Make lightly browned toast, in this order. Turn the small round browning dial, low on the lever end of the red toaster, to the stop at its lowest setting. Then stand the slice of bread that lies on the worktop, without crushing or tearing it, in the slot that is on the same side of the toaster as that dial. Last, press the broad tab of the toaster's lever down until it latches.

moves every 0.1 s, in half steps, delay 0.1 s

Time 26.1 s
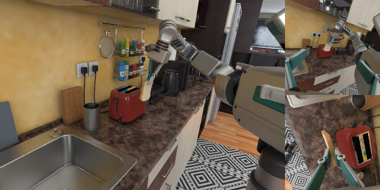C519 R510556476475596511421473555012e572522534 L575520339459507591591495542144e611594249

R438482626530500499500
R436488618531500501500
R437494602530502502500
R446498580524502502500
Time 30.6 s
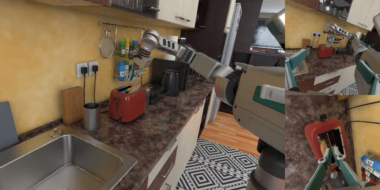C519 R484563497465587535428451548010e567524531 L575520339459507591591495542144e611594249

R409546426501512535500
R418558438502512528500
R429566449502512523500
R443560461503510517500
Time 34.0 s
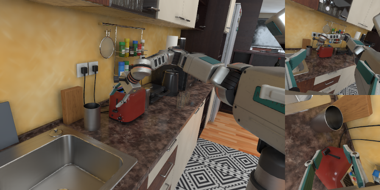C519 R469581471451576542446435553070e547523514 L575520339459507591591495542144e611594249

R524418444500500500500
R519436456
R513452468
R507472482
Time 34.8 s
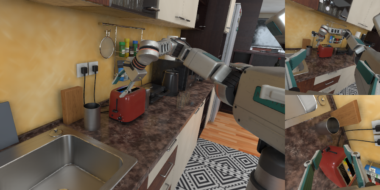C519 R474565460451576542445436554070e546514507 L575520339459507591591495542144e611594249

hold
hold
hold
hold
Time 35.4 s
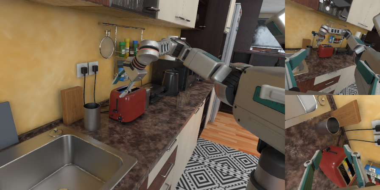C519 R474565460451576542446436554070e546514507 L575520339459507591591495542144e611594249

done
